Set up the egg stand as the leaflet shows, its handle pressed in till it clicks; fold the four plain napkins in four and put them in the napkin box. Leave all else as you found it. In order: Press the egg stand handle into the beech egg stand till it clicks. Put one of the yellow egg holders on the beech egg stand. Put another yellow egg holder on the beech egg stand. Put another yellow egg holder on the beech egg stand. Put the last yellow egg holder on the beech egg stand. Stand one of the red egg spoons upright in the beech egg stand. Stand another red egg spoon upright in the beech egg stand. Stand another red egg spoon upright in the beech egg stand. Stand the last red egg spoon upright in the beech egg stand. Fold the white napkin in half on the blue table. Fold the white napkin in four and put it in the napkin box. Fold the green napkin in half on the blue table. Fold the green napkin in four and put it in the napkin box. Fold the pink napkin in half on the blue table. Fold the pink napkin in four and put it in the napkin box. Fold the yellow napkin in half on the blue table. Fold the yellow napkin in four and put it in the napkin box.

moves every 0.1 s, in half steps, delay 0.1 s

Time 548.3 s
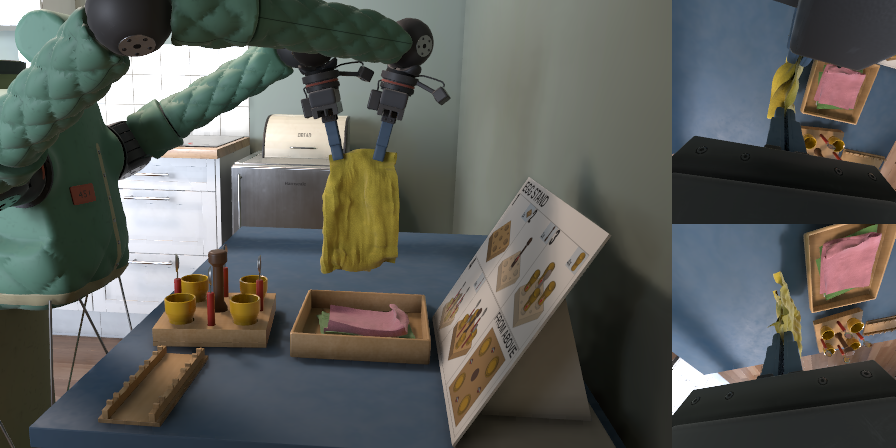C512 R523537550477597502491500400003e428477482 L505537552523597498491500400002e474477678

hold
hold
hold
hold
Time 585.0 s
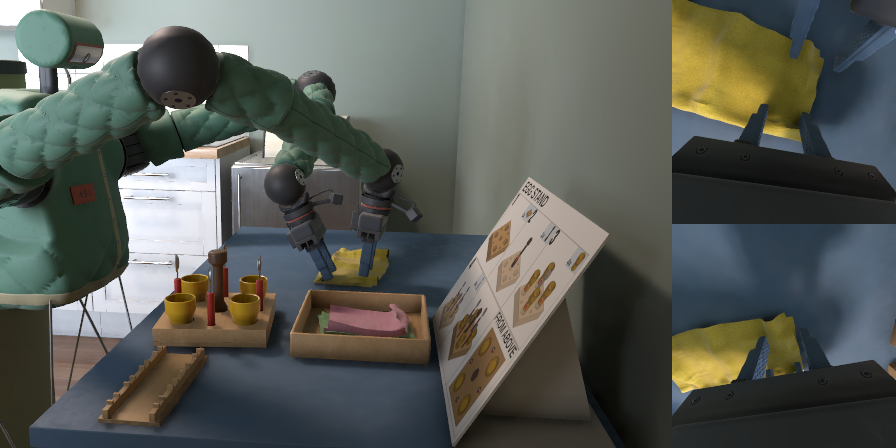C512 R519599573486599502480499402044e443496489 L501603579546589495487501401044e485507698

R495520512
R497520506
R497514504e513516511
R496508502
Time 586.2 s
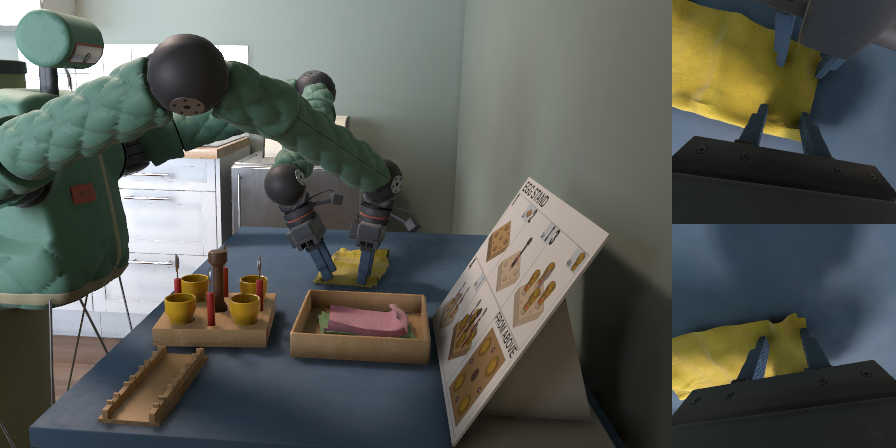C512 R519604574486599502480499402044e445498491 L502603579546589495487501401044e485507698

R497496499
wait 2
R497500499
R497504499
R497506499
R497508499
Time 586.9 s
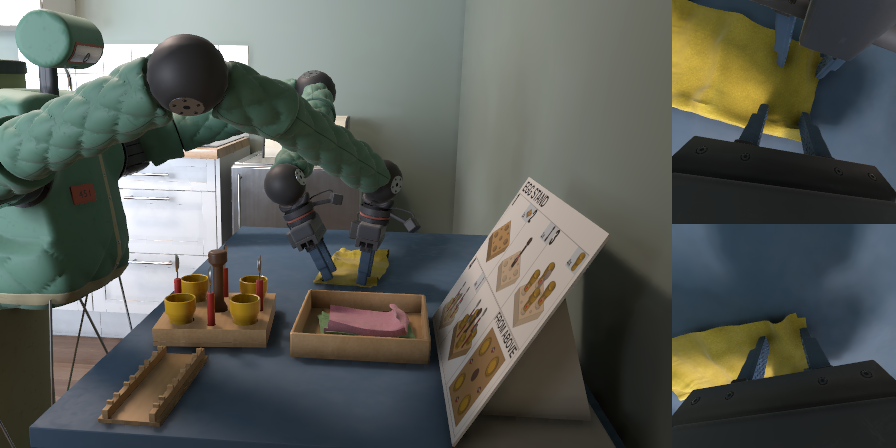C512 R519604574486599502480499402044e445498490 L501603579546589495487501401044e485507698

R497506499500500500500
L500498500
hold
hold
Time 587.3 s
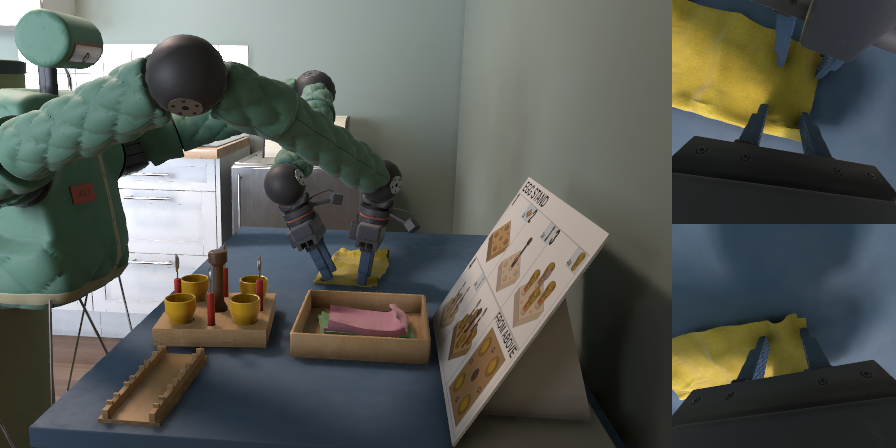C512 R519604574486599502480500402044e445498490 L502603579546589495487501401044e485507698

hold
L497494499501500502500
L497492499502500504500
L497486499503502505500
L496482497503502510500
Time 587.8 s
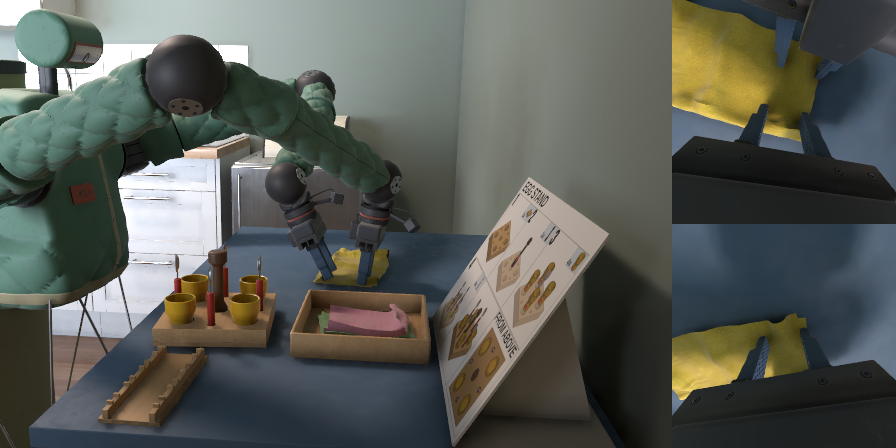C512 R519604574486599502480500402044e445498490 L502602579544590496486502401044e485506698

L493482499501502515500
L488484500502504520500
R497504499 L482490501504506523500
L479496500502508524500
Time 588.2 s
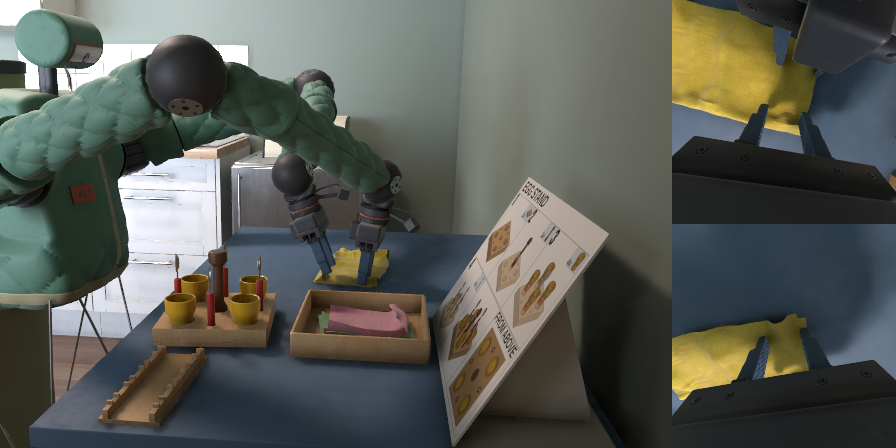C512 R519604574486599502480499402044e445498490 L499599579531595497483502401044e484507700

L481504499501506522500e505518502
R497506499 L487510501501504515500e506518499
L491514500503502510500e508520493
L494516501501500506500
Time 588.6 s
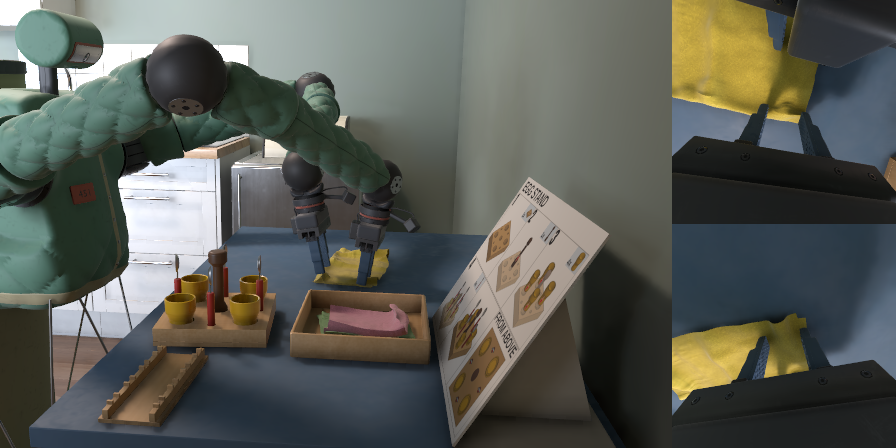C512 R519604574486599502480499402044e445498490 L497601579519598496479500402044e485509701

R497504499 L496512500
L498506501
hold
hold
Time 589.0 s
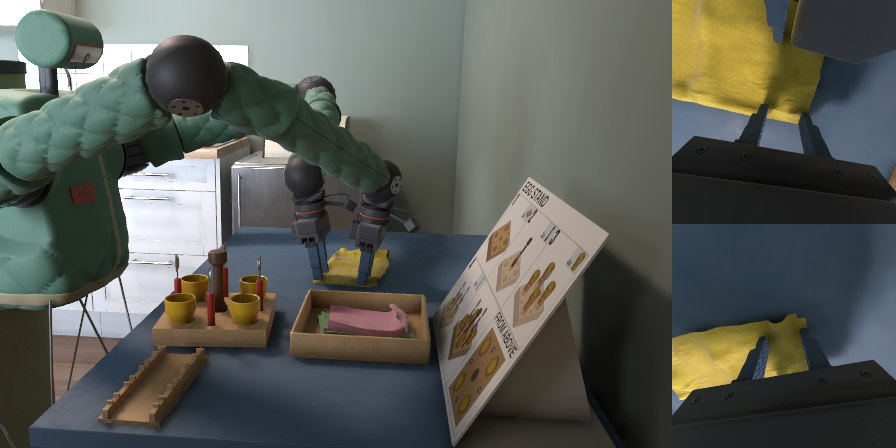C512 R519604574486599502480499402044e445498490 L496603579517598497480500402044e485510701

hold
L499498498
L499502498
R497506499 L499504498
L500504500
L498504501
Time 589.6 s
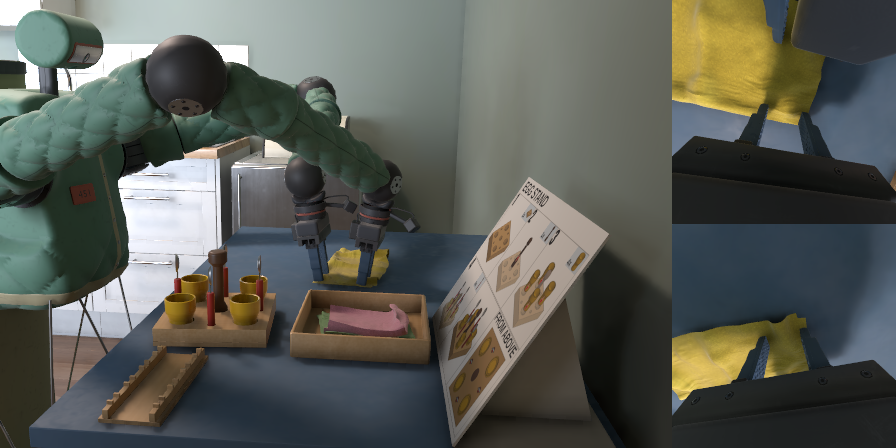C512 R519604574486599502480499402044e445498490 L497604579517598497480500402044e485511701

L498506501501500502500
hold
hold
L500504500502500499500
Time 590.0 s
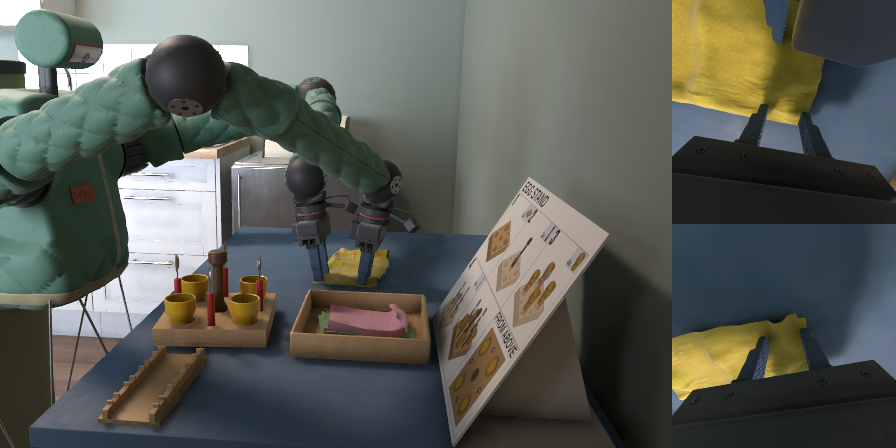C512 R519604574486599502480499402044e445498490 L497604579516599496480500402044e485511701

R497504499500500500500 L500506500
R497504499503500501500
R497506499
L498504501
hold
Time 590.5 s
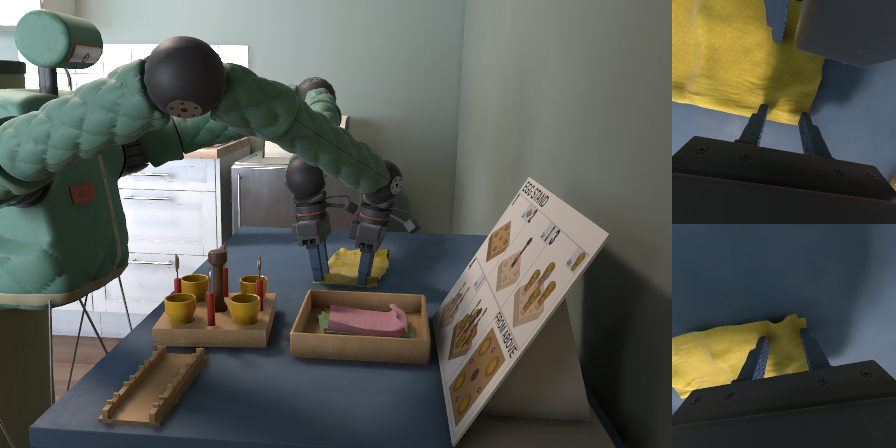C512 R519604574486599503480501402044e445499489 L497604579517599496479500402044e485511701

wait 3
R497504499
L498504501500500500500
hold
L498504501500500500500
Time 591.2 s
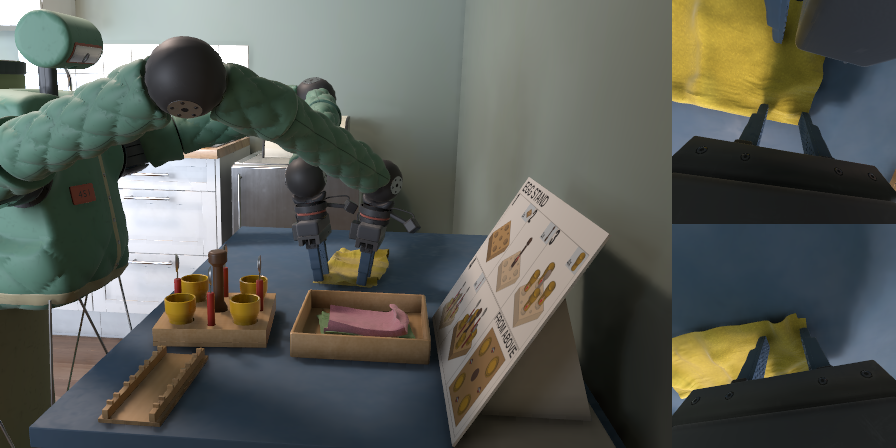C512 R519604574486599503480500402044e445499489 L497604579517599496479499402044e485512702

R497504499502500499490 L498504501500500500492
R497504504502500499490 L500504504
R498506505500500500490 L499504507500500500490
R498504508500500500496 L499504507
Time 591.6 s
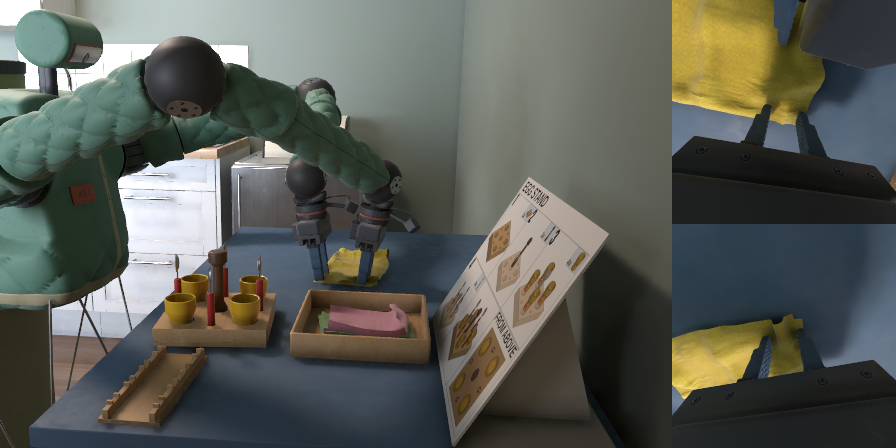C512 R519604575486599503479501402034e445499490 L497604580516599496479499402032e485512703

R498504508500500500490 L499504507500500500490
R498504508500500500490 L499504507502500499490
R499504507500500500490 L499504507502500499497
R499504507 L499504507500500500500
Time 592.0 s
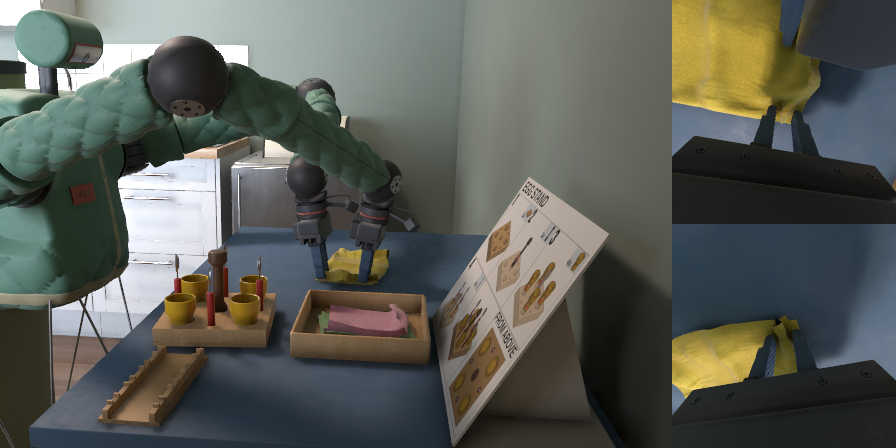C512 R519604576487599503479500402017e446499491 L497604581517598496479499402020e485512704

R499504507503500501496 L499504507500500500492
R498504508 L498504508
R498504505500500500494 L498504508500500500496
R498504505 L499504507
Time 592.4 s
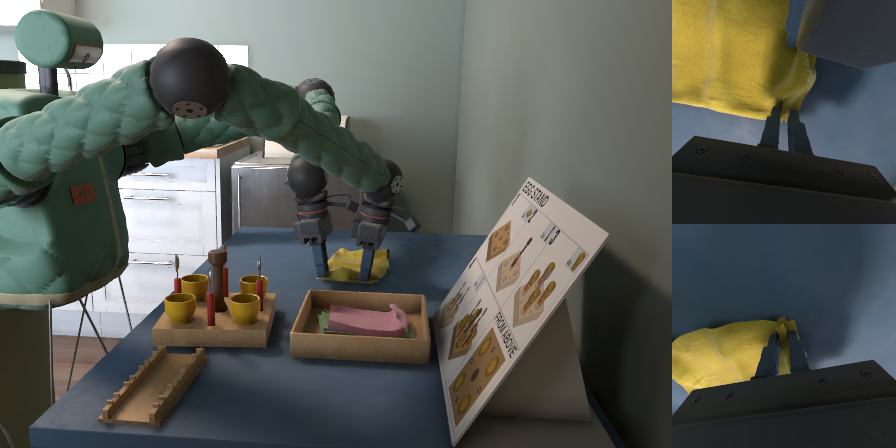C512 R520604578487599504479501402010e446499492 L497604583517598495479499402009e484512706

R498506505500500500495 L499504507502500499495
R497504504500500500495 L497504504503500501495
hold
L498504501500500500500
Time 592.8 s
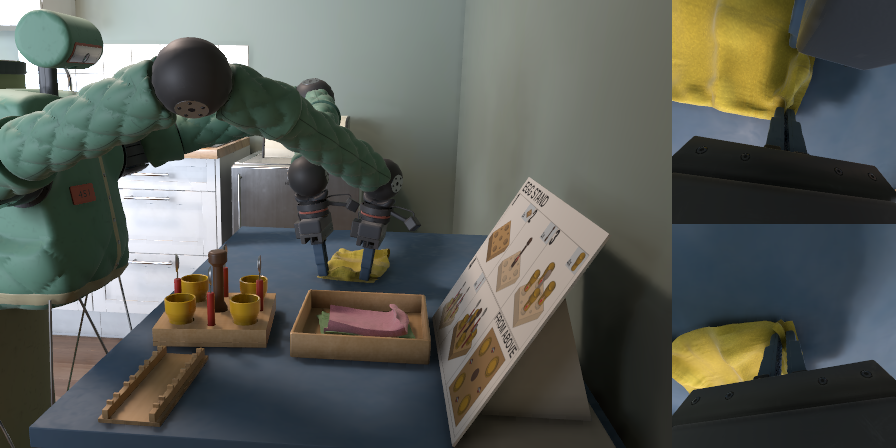C512 R520604579487599503479500402009e447499493 L498604583516599496480499402003e484512706

R496506500
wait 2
R497504499
hold
R496506500
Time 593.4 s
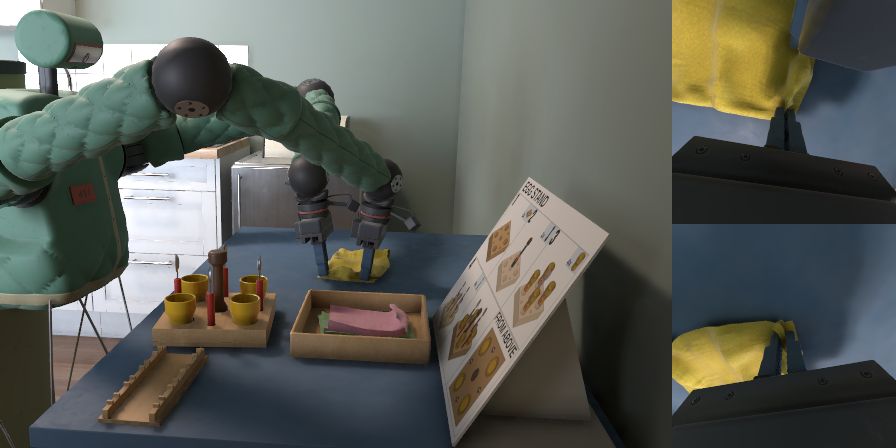C512 R520604579487599503479500402009e447499493 L498604584517598495480499402003e484512706

hold
hold
hold
R497504499
hold
hold
R496506500
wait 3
R497504499
hold
hold
R496506500
hold
hold
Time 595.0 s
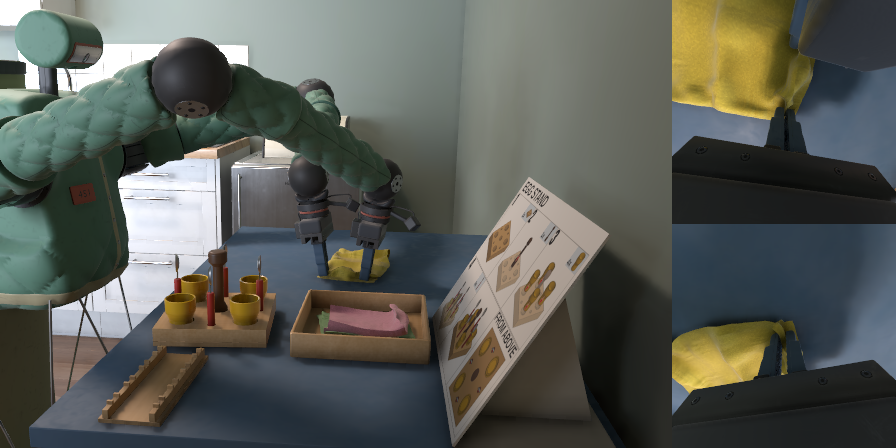C512 R520604579487599503480500402009e447499492 L498604584517598495480499402003e484512706

hold
R497504499
hold
hold
R496506500
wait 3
R497504499
hold
R496506500
hold
hold
R497504499
hold
R496506500
hold
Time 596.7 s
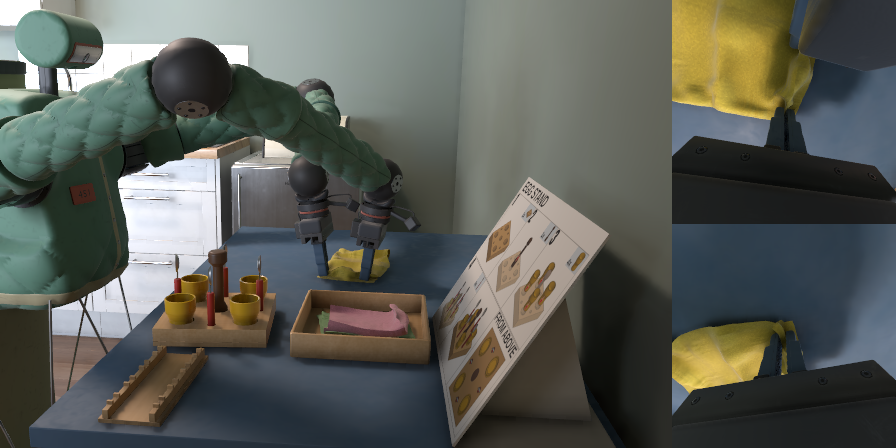C512 R520604579487599503479500402009e447499492 L498604584517598495480499402003e484512706

hold
R497504499
hold
R496506500
hold
hold
hold
R497504499
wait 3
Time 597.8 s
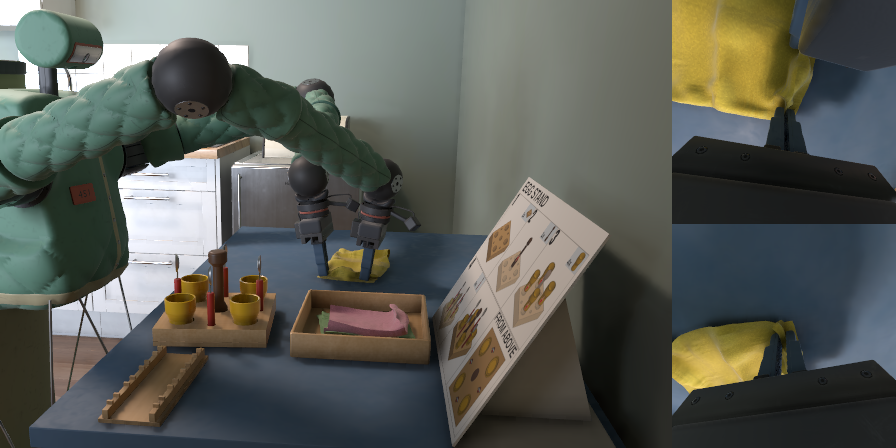C512 R520604579487599503480500402009e447499492 L498604584517599495480499402003e484512706

R496502500 L497502499
R496498502 L498498501
R496492502 L496492502
R496484502 L496482502
R496474502 L496474502
R496470502 L498470501
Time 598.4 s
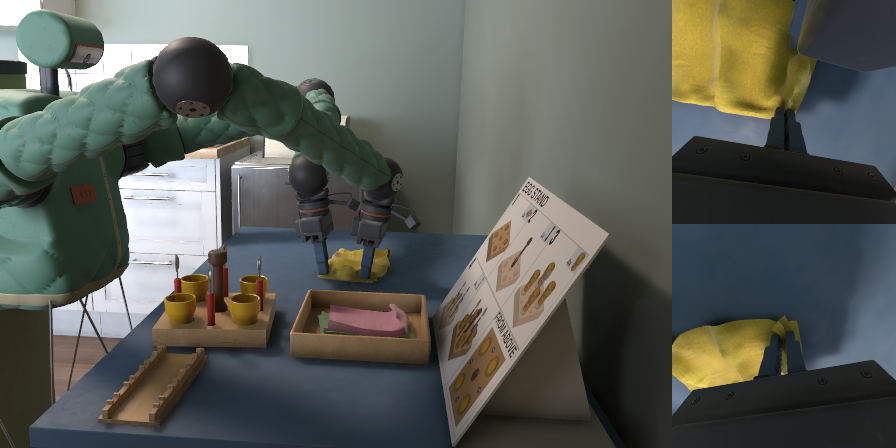C512 R520602579486599503480500402009e446498492 L498602584517599496480499402003e483511707

R498470501 L497470499
R497470499 L499470498
R497472499 L500472500
R498472501 L498472501e498492496
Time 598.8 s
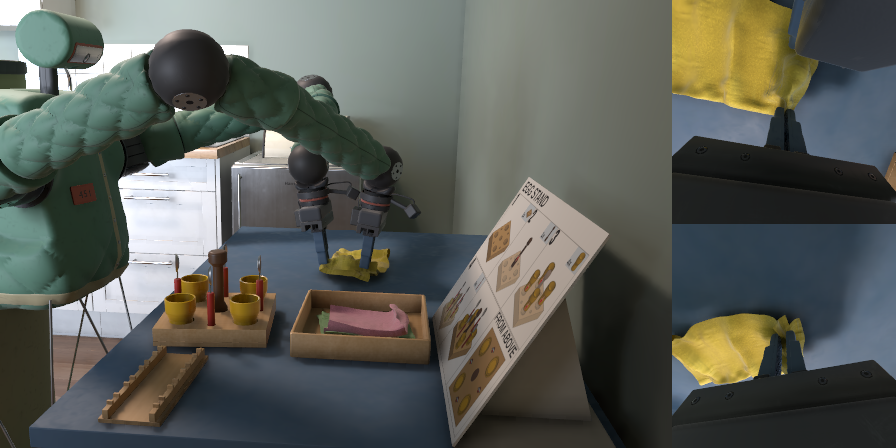C512 R520596579487599503480500402009e445495492 L498596584517599496480499402003e482509709

R498472501 L498472501
R497470499 L497470499
R499470498 L497472499
R499472498 L497472499
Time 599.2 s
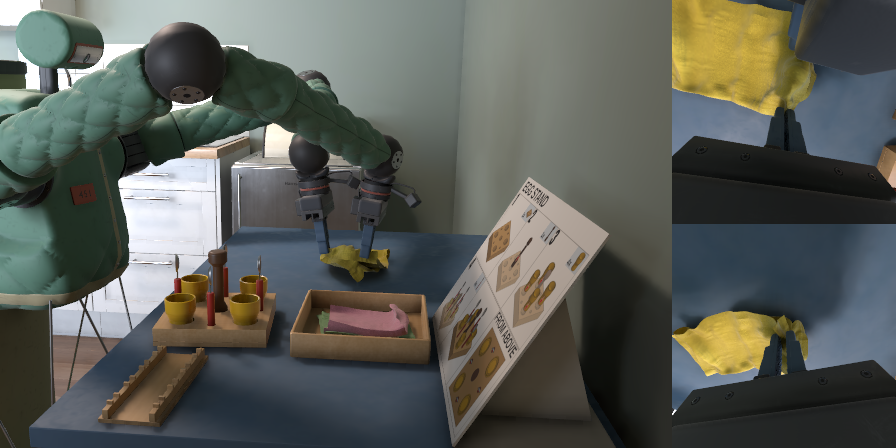C512 R520591580487599503480500402009e444493492 L498591585517599496480499402003e481506709

R497474499 L500474500
R497478499 L499478498
R497482499 L497482499
R497488499 L497488499
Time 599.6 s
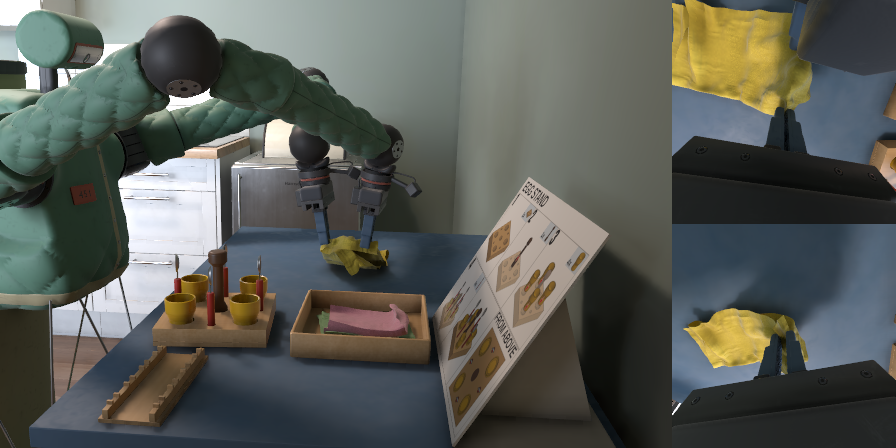C512 R520586580487599503480500402009e443491492 L498586585517599496480499402003e480504710

hold
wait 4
L496498497
hold
hold
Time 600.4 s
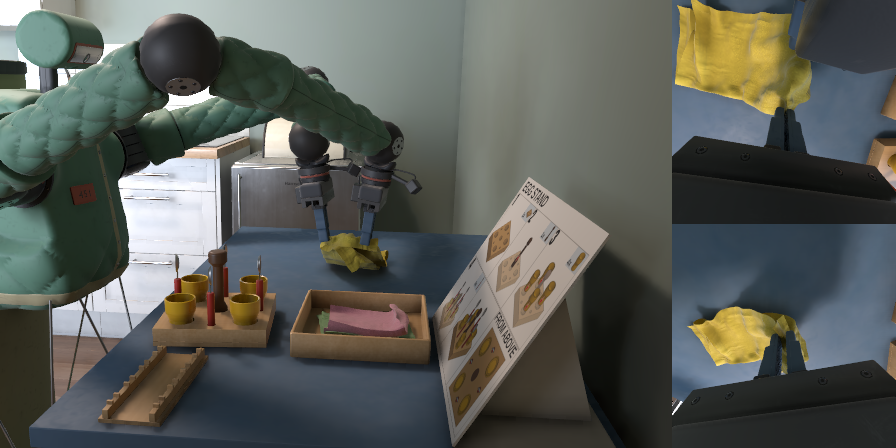C512 R520585580487599503480500402009e442491492 L498585585517599496480499402003e480504710

hold
R497500499 L496500497
R496502497 L495502496
R493508495 L493508495503502501500
R490514494500502500500 L491512496e508508486
R486518496 L486516496e508510486
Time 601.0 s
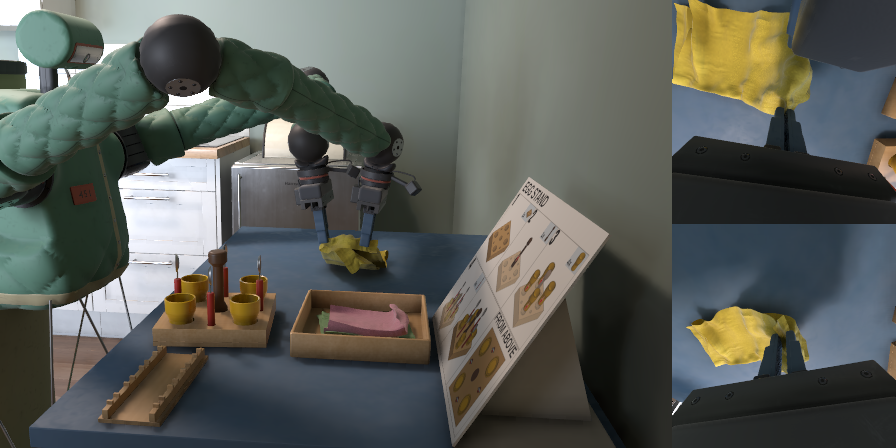C512 R519587579486599503479500402009e442491491 L497587584516599497479500402003e481504708

R485518497500504500500 L485518497500504500500e509514491
R485518497500504500500 L484520500
R483518498500504500500 L485518501500504500500
R483520498500504500500 L483518502500504500500
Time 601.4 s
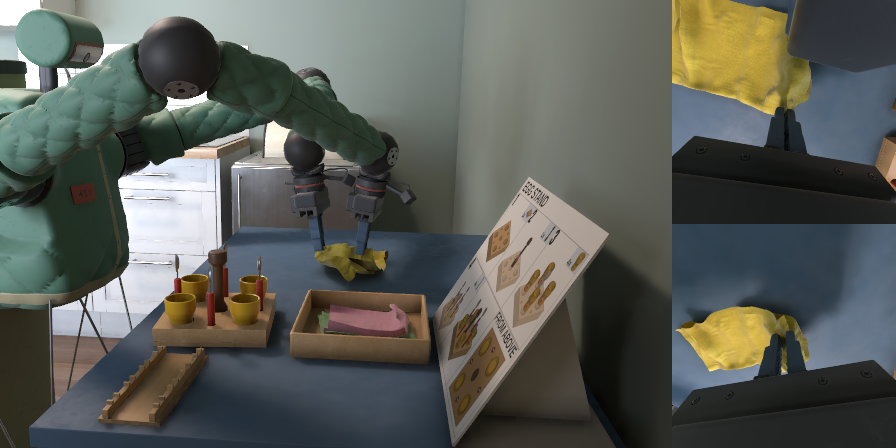C512 R516591579486599504477500403009e442492490 L495591584516599496477500403003e482506708

R483518498500504500500e506512503 L482520501500506500500
R483518498500504500500 L482520501
R483518498500504500500 L485520501500504500500
R486520499500506500500 L488518502500504500500
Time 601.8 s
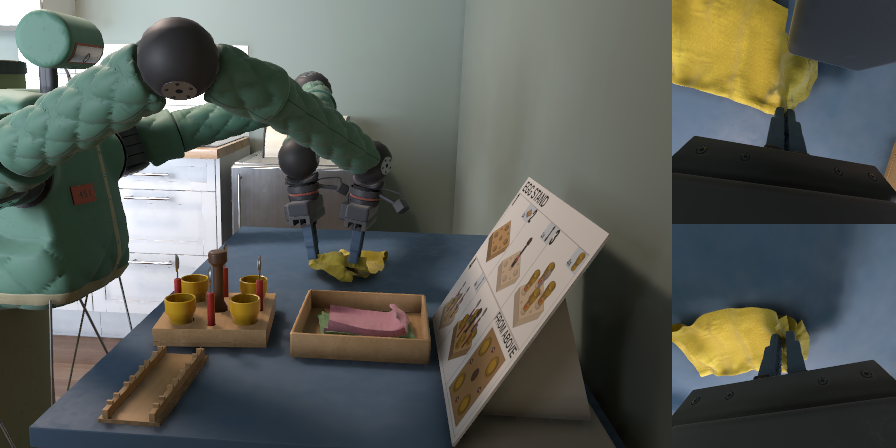C512 R513596579486599504474500403009e442492489 L491596584516599496474500404003e482508708

R486520499 L487520501500504500500
R487518498500504500500 L488520500500504500500
R489514497 L491516500500504500500
R492510498502502499500 L493510499
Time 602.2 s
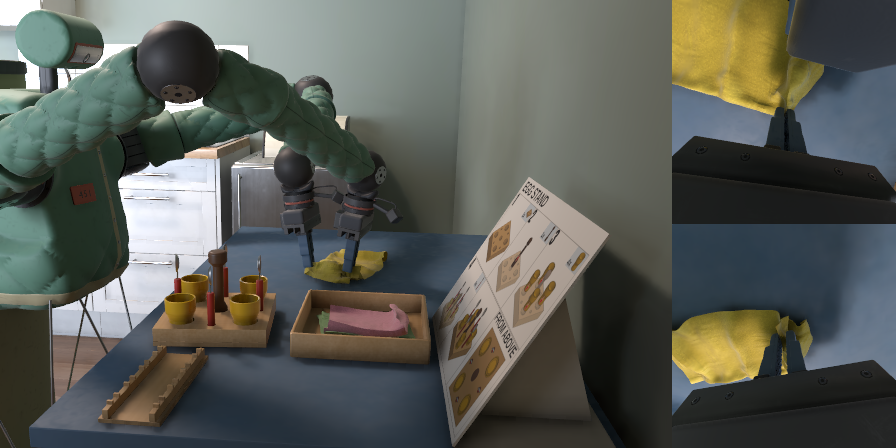C512 R510601579486599504470500404009e442494489 L489601585515599495470500404003e483511708

R495504498 L495504498e504504491
hold
R497498499
L498498501502502499500
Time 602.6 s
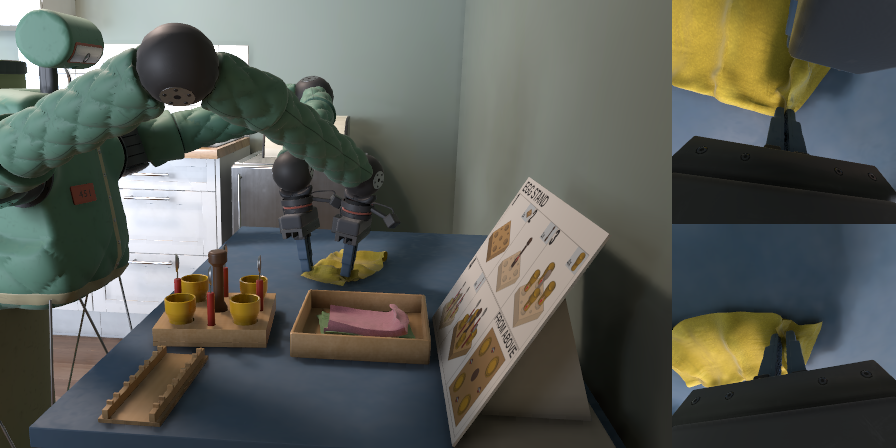C512 R510602578487599505470501405009e442494488 L489602585515599495470500405003e483510708

L498498501
L497498499500500500500
R497496499500502500510
R499496498500502500505
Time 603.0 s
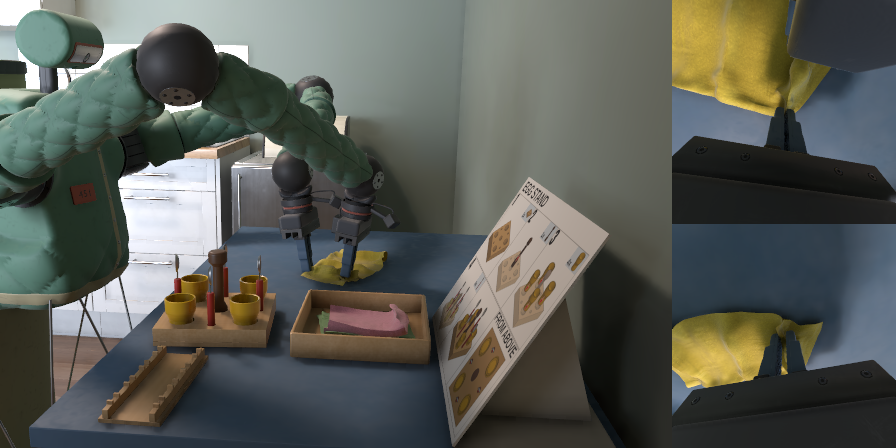C512 R510602578487599505470501405009e442494488 L489602585516599495469500405003e483510708

R498496496500500500510
R496498493
R495498491500500500513 L497500499
R494498489
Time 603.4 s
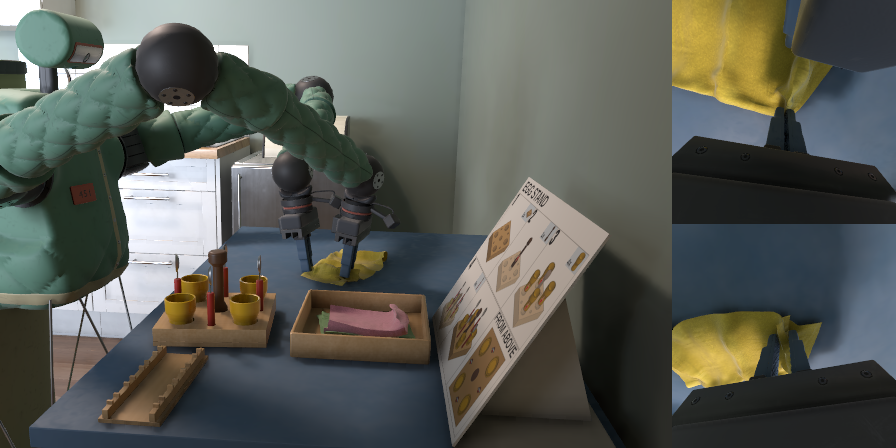C512 R510602577486599505469501405027e442494487 L489602585516599495469500405003e483510708

R494496489499500498509 L497502499
R494496489
R494496489500500500508 L499500498
R495498491 L499500498
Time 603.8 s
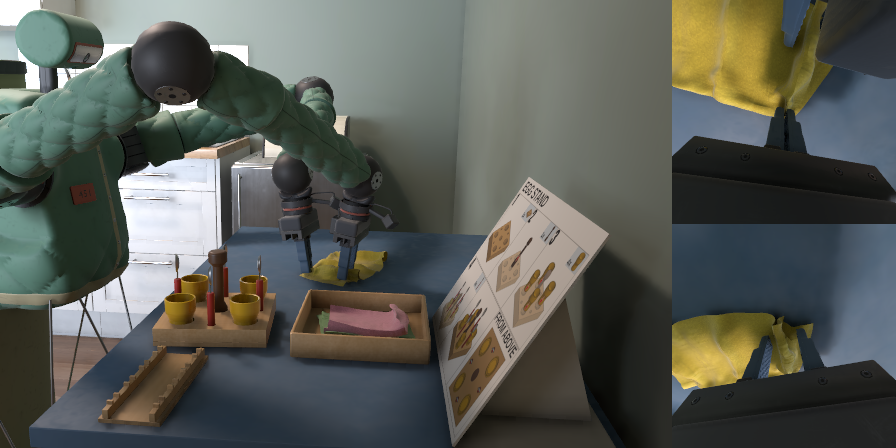C512 R509602575487599505469500405043e441494486 L488603585516599495469500405003e483511708

R495498491
R496498493 L498500501
hold
hold
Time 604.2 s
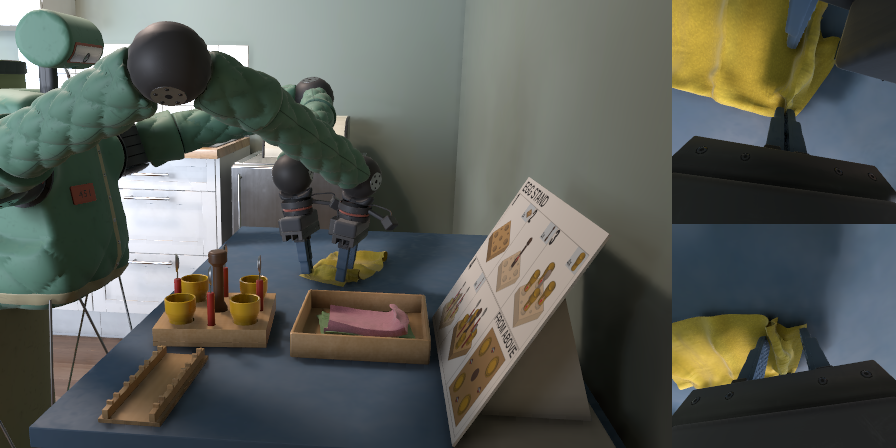C512 R508602574487599505469500405044e440494484 L489604585515599495469500405003e483511708

R497496499500500500503
hold
hold
R499498498
hold
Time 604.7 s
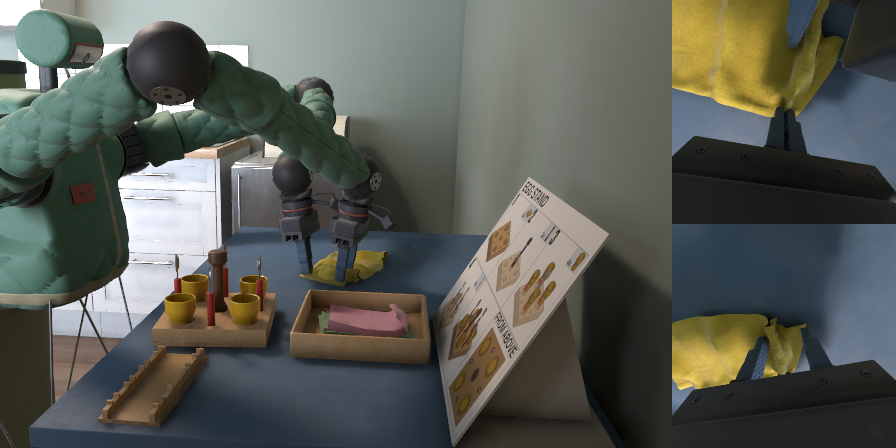C512 R508602574487599505469500405047e440494484 L489604585516599495469500405003e483511708

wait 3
L497498499
L499500498
L499502498
L498500496500500500511
L496498493
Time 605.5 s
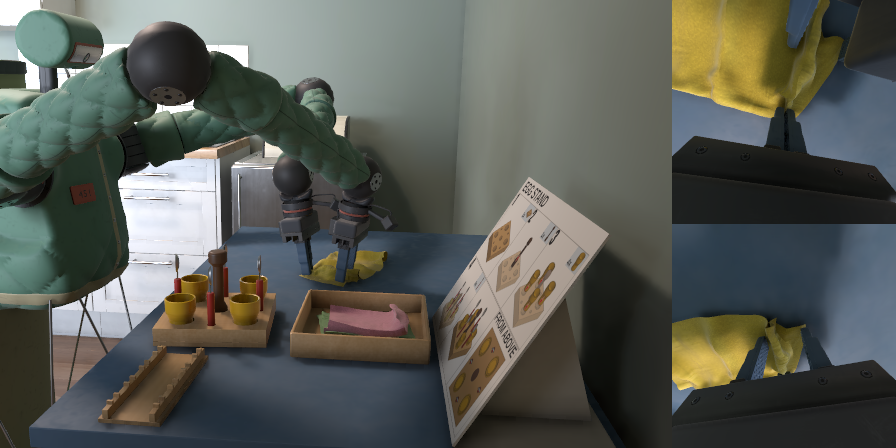C512 R508602574487599505469500405047e440494484 L489604585515599495469500405003e484511707

L494500489500500500519
L494498489
L494498489500500500508
L494498489
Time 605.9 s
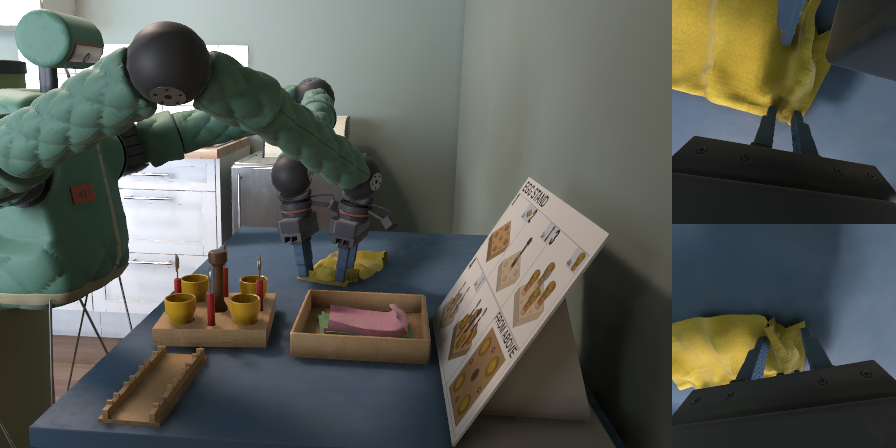C512 R508602574487599505469500405047e440494484 L488604583515599495469500405029e484512705

L495498491500500500508
L495498491
L495498491502500499507
L495498491
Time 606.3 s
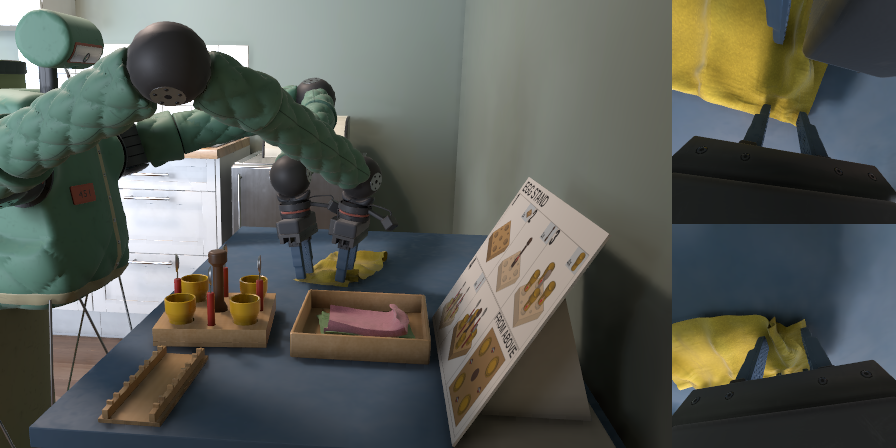C512 R508602574487599505469500405047e440494484 L487604581515599495470500405044e485512703

L496498493
hold
hold
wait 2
R496496502501498502500
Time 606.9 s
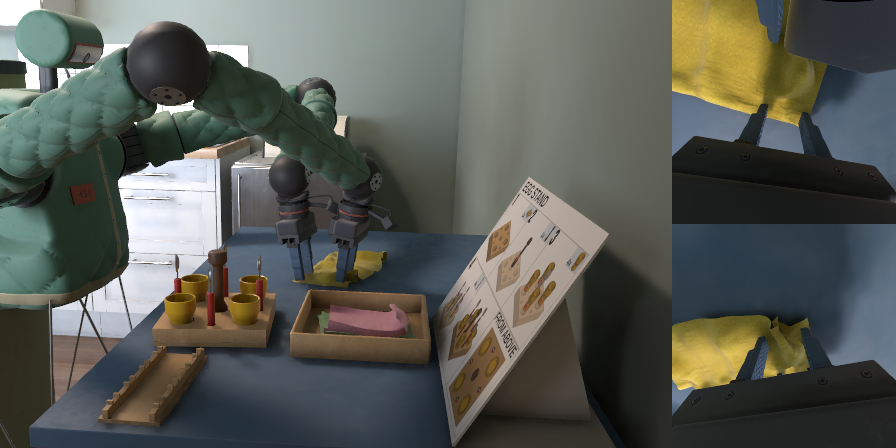C512 R508602574487599505469500405047e440494484 L487604580515599496469501405044e485511702

R496494502500498504495
R495490503501496506500
R492488507501494511490
R489488508503492514500
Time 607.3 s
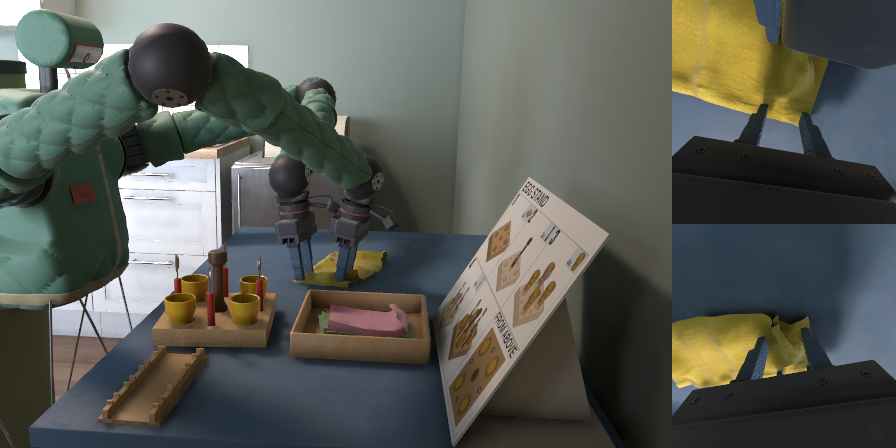C512 R508601575481598505472499404037e441495485 L487604580515599496470501405044e485511702

R489492508506492515495
R487498509508492514500
R486500508507492512500
R491504505505494509500
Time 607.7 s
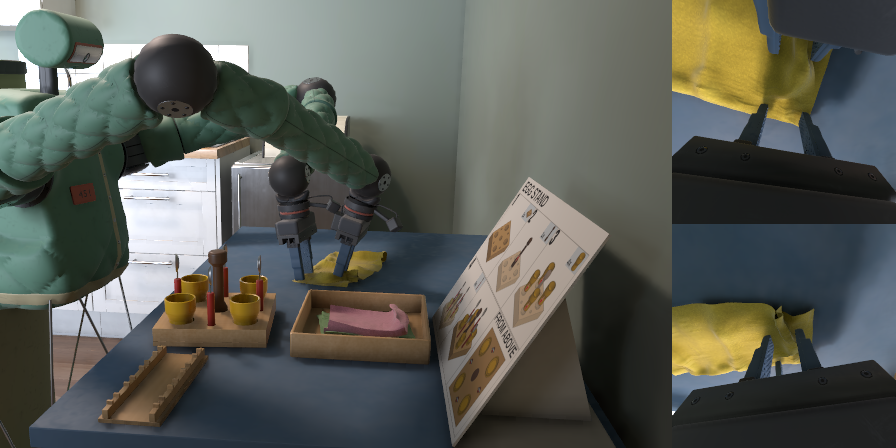C512 R505601577471595508478501402032e443500485 L487604580515599496469501405044e485511702

R494508501503496505500
R496508502
R498504501
hold
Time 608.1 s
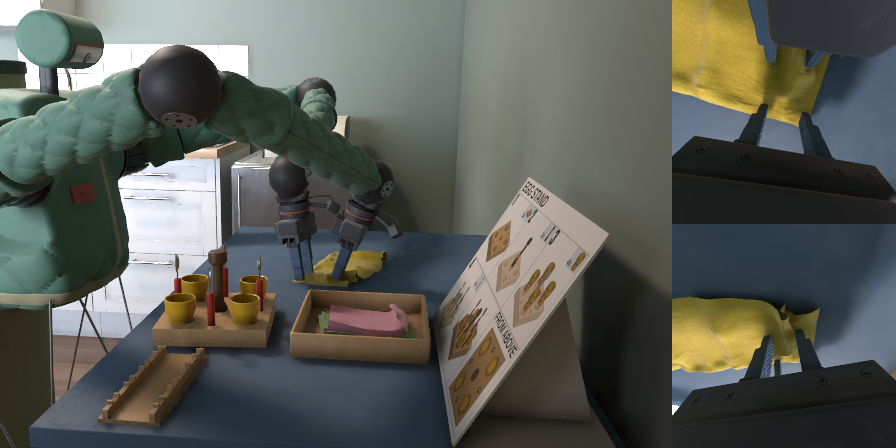C512 R505602577468594508480502402032e444502485 L487604580515599496469501405044e485511702

R497498499
hold
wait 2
R496500500
R495504503
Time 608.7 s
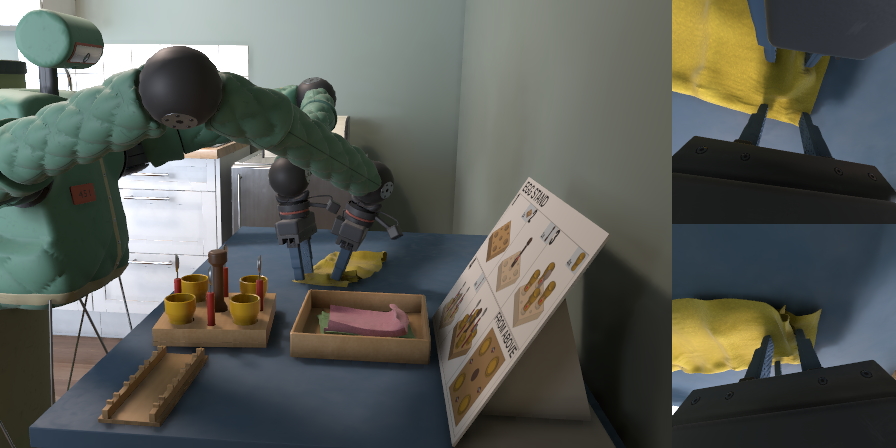C512 R505603577469595508480502402032e444502485 L487604580515599496469501405044e485511702

R495504503
R496502500
R497502499
hold
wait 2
